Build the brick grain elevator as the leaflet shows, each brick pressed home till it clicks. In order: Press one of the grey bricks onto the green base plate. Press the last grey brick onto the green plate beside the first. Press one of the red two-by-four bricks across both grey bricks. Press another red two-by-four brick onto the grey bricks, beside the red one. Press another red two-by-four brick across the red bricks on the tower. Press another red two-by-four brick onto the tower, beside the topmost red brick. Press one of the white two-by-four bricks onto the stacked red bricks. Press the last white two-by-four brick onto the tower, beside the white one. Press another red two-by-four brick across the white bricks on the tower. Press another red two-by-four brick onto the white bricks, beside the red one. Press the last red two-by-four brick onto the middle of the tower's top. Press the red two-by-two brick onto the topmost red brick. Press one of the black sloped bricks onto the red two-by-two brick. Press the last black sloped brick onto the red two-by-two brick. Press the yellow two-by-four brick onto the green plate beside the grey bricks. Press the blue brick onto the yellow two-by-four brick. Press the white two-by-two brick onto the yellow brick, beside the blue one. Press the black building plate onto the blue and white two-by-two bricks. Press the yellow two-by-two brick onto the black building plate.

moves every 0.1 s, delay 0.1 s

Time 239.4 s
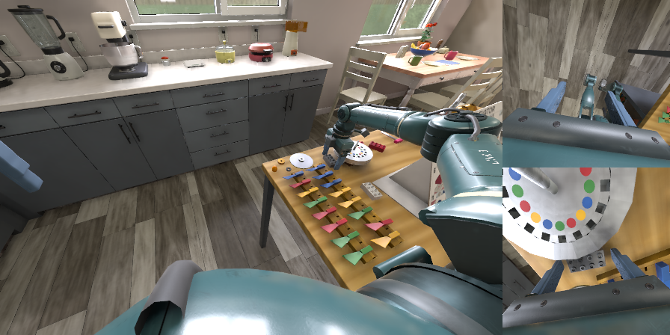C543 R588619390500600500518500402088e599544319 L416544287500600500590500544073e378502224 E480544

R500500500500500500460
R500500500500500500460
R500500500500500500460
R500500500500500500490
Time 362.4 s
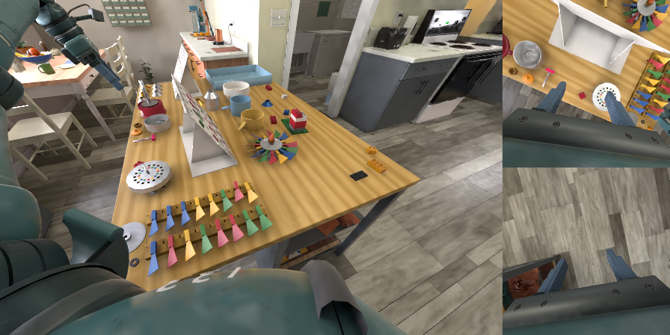C544 R707588268532594511535500406073e634535210 L398544394530593522558500419073e403515314 E520544

B494514508
B496510506
B497506503
hold
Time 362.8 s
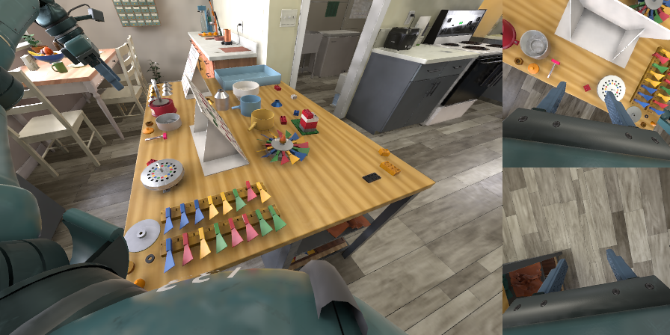C543 R707588268532594512535500406073e636535209 L398544394530593522558500419073e405515315 E520544

hold
hold
hold
hold
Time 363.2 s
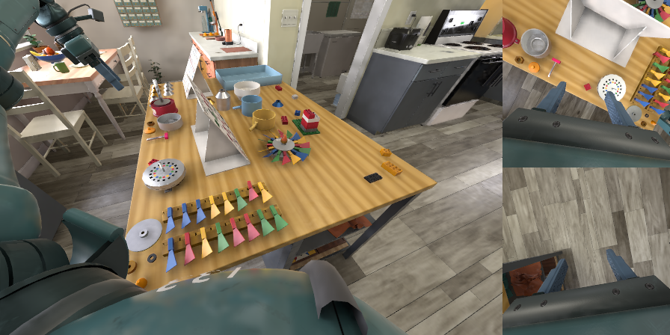C543 R707588268532594512535500406073e635535209 L398544394530593522558500419073e404515315 E520544

hold
hold
L500507498498495502500
L500517496496489504483
L499531494495486505500
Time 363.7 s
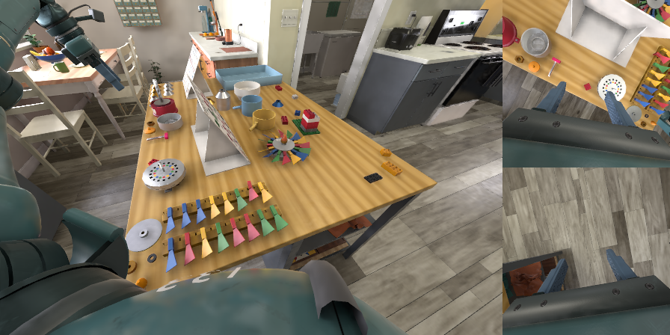C543 R707588268532594512535500406073e635535209 L398545394529593522560500420073e403516314 E520544

L499543494494485505500
L499552494494486505500
L500555495494487504500
L500556495495487504500e493513496
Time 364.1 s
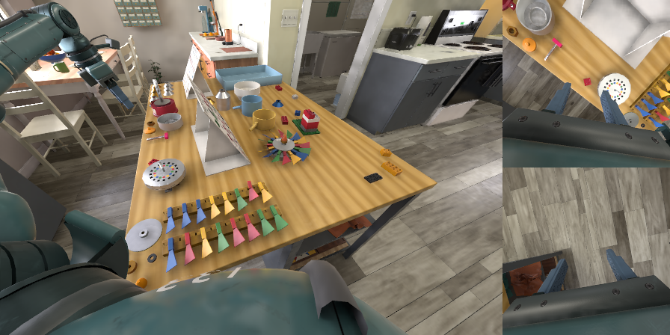C543 R707588268532594512535500406073e636535209 L398558392519596519574499433056e396523309 E520544

L500556494495487504500
L500556494494488503500
L501556494494488503500
L501552494494487504500
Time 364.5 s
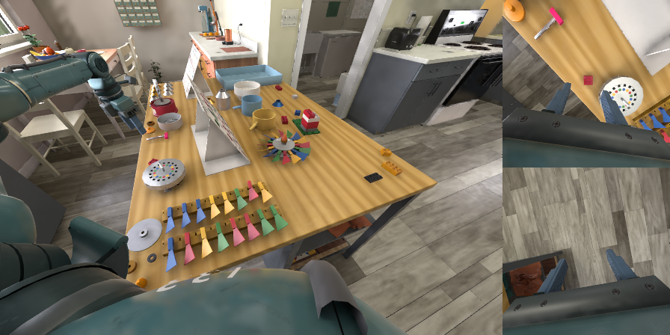C543 R707588268532594512535500406073e635535209 L397585389509599512587498450056e394529308 E520544

L501546493494486504500
L500534494494487503500
L501522496495490502500e509504508
L501510497496493502500e507499505
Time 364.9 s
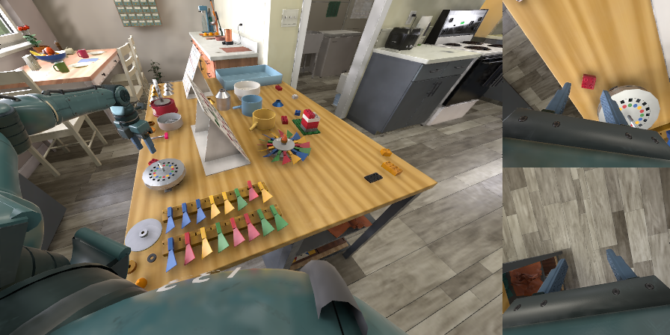C543 R707588268532594512535500406073e636535209 L398604387502600504595500468056e397534312 E520544

L501503498498495501500
L499501498
L499501499
hold
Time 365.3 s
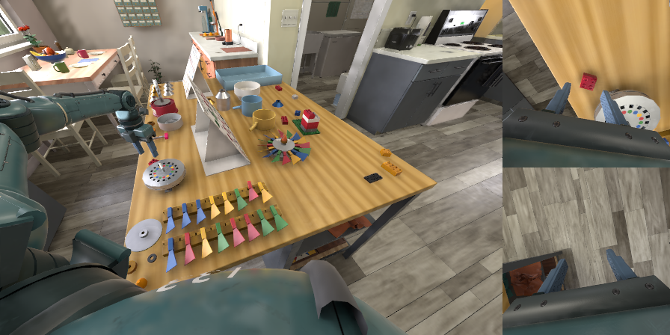C543 R707588268532594512535500406073e635535209 L398607386500600500597500475056e398534313 E520544

hold
hold
L502510500499502500500
L504520500499505500500
L504525500500505500500
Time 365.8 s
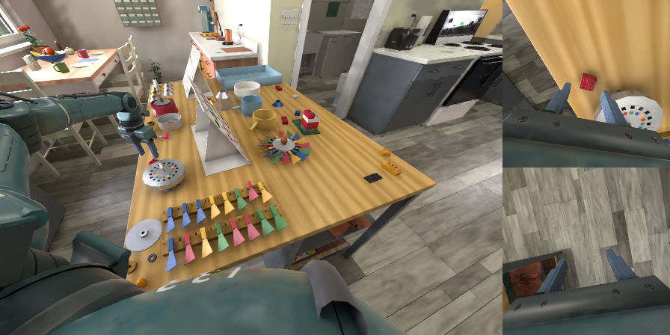C543 R707588268532594512535500406073e636535209 L398610386500600499596500473056e399535314 E520544

L503524500
L501519500
L500513500
L500507500
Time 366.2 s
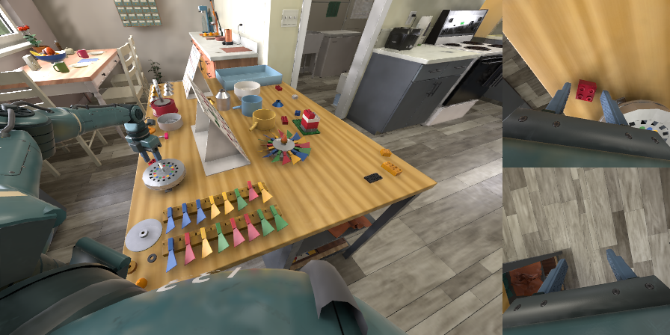C543 R707588268532594512535500406073e636535209 L399619386500600500595500470056e401539315 E520544

hold
hold
L500499500500500499460
L500499500500500500460
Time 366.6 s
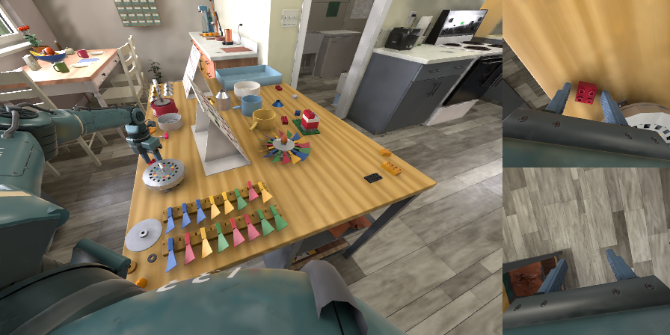C543 R707588268532594512535500406073e636535209 L399620386500600500595500470056e401539316 E520544

L500500500500500500460
L500500500500500500460
L500500500500500500464
hold
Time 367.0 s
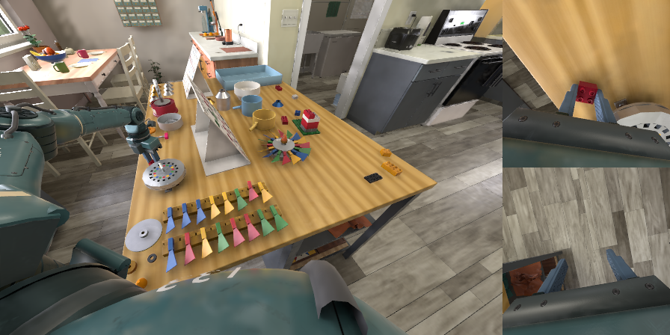C543 R707588268532594512535500406073e635535209 L399620386500600500595500470031e401539316 E520544

hold
hold
R488500502500500501500 L500488500
R474500504499500502500 L500474501
R460498506499500503500e499500491 L500459500e493482494
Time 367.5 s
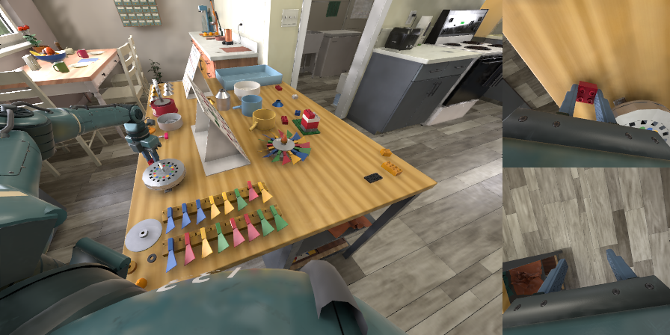C544 R704588268531594511535500406073e635535208 L399617386500600500595500470030e401539315 E520544

R451497508499500504500 L502451498e491480491
R445496509499500505500 L510449492e488479487
R444495508498500505500 L518453485500500501500e485484483
R444493509498500505500 L529464477e484489481
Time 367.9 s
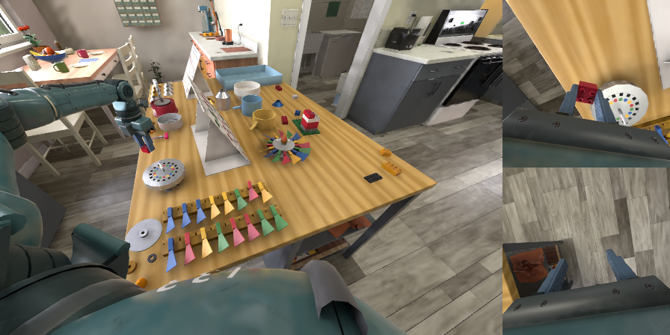C543 R686587271527596510535500406073e634535201 L401599385501600500595499470030e396531311 E520544

R444492510498500505500 L537475471500500500500
R443491510498500505500 L542483468
R443491509498500505500 L543487467
R444492509498500505500 L543488466
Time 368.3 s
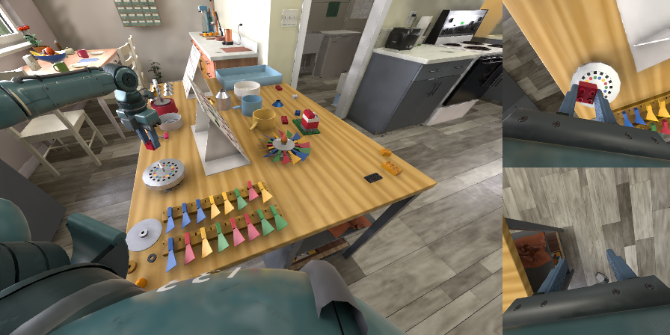C543 R660583276520598507535499406073e634535199 L418586372500600501595501470030e390528304 E520544

R444492510498500506500 L544488466
R444491510498500506500 L544488466
R444491509499500505500 L544489466
R444491509499500505500 L544489466e504491504
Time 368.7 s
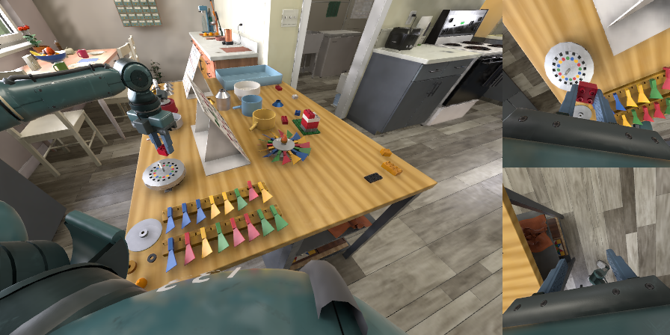C543 R636579280513599505535500406073e634534202 L436581358499600500595501470030e388528301 E520544

R444491509498500505500 L544489466500500499500
R444492510498500505500 L544489466
R444494510498500505500 L544491466
R447496509498500505500e500489530 L542493468
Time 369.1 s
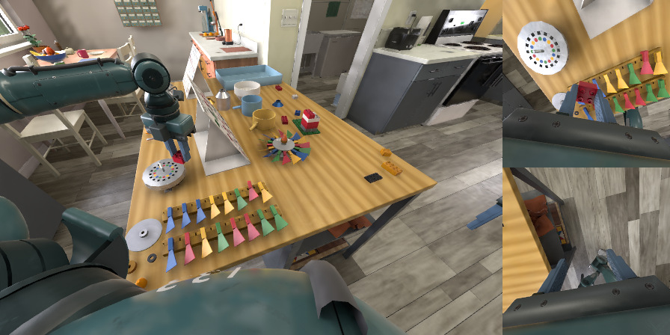C543 R613576284507600502535500406073e636532212 L454576344500600501595501470030e391525304 E520544

R451497508499500505500 L538495470
R461498506499500504500 L530497476
R472499504 L522499483
R482500503500500502500 L514500490e510492506
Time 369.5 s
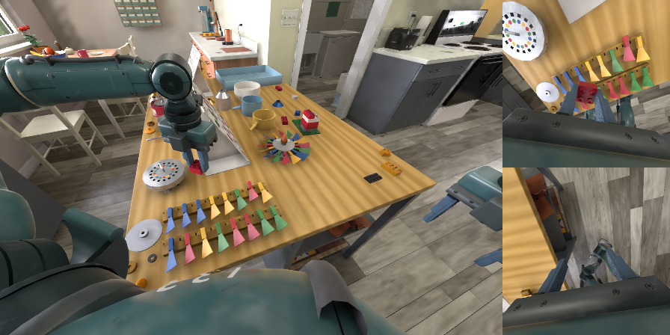C543 R595575286502600500535500406073e635528224 L468575334499600501595501470030e398520310 E520544

R488500502 L509500494
R494500501 L504500497
L501500499
hold
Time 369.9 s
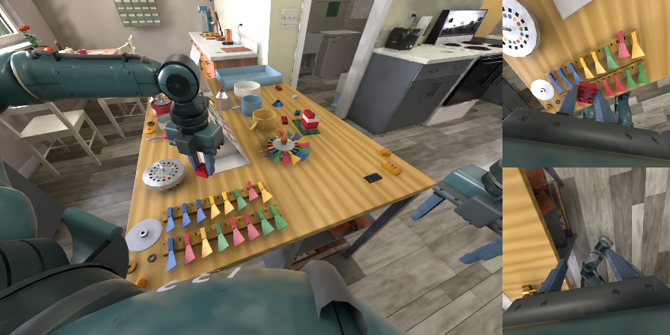C543 R590575287500600500535500406073e635527228 L472574330500600500595500470030e400517312 E520544

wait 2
E498500
E482500
E453500
E418500
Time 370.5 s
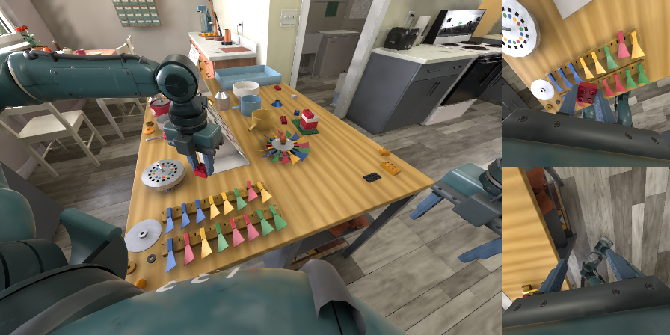C543 R589575289500600500536500407073e635527230 L471574330500600500596500471030e399517310 E519544

E391500
E380500
E389500
E416500
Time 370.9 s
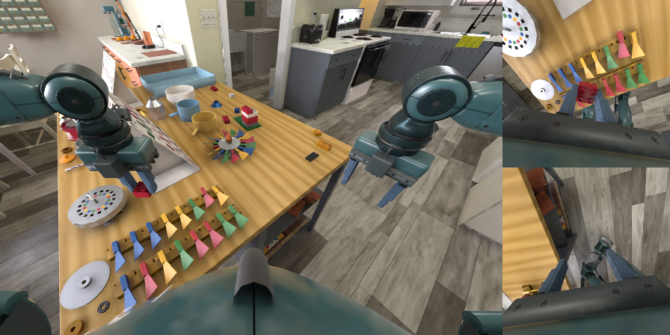C543 R561575317500600500569500427073e625527280 L436574311500600500600500510030e377517265 E497544

hold
hold
hold
hold
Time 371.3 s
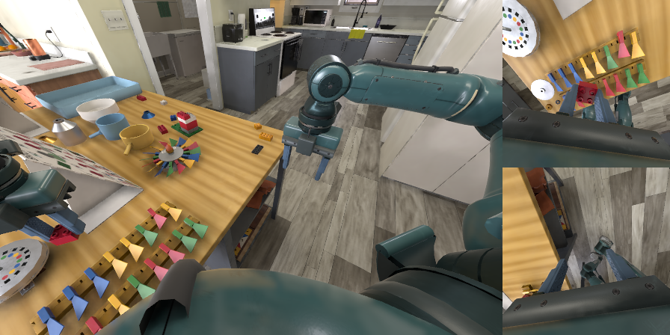C543 R534575330500600500586500450073e607527312 L416574288500600500593500538030e373517228 E480544

hold
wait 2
B500499499
B500496497
B500491492
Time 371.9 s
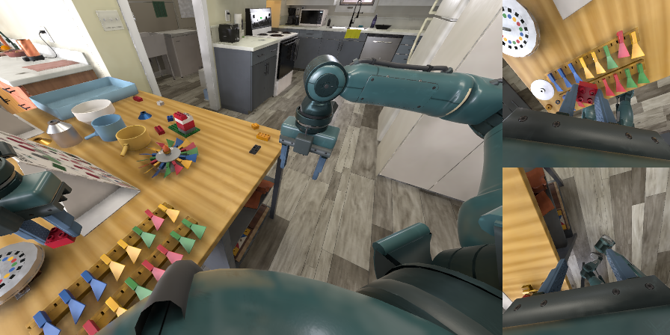C543 R533575330500600500587500450073e606527313 L416574288500600500592500538030e373517227 E480544

B501486487
B501481482
B501476479
B500471475
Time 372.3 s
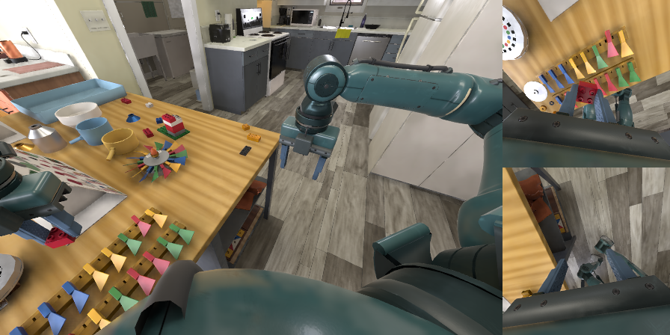C543 R533575330500600500587500450073e604527314 L416574288500600500592500538030e372517226 E480544

B500468472
B501466469
B501464467
B501463466
